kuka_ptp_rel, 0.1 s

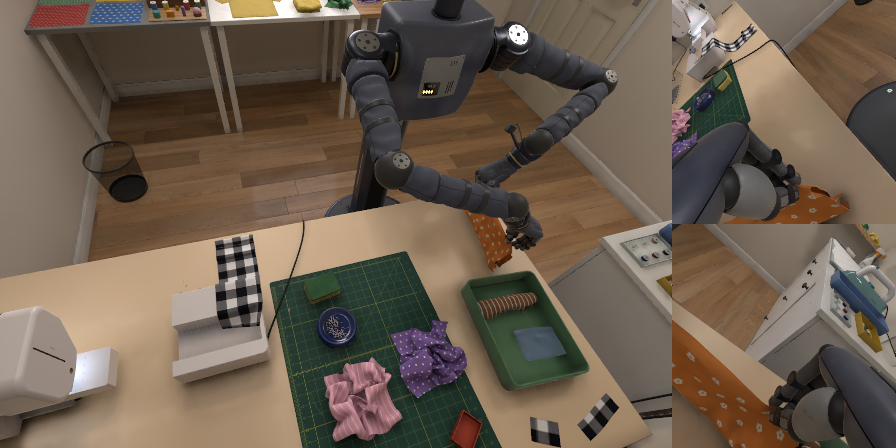R joints 72 6 -92 71 90 -44 -30, 520 150 883, 6 5 -100, 3 100 5, 0, tips 15 39 125, 22 51 126, 3 48 126, -13 47 121, -28 49 109. L joints 62 67 -91 131 81 -48 -33, 315 158 883, 0 6 -100, 3 100 6, 0, tips 15 -37 125, 24 -48 125, 3 -47 126, -13 -47 122, -28 -49 109. Torso joints 728. Base. Camera 874 -573 1677, -54 23 -81, 28 96 8

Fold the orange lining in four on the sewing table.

R: PTP_REL {A1 -0.48, A2 0.69, A3 -0.02, A4 0.29, A5 -0.04, A6 0.22, A7 -0.56}
L: PTP_REL {A1 -0.46, A2 -1.26, A3 -0.25, A4 -0.42, A5 -1.59, A6 0.00, A7 1.36}
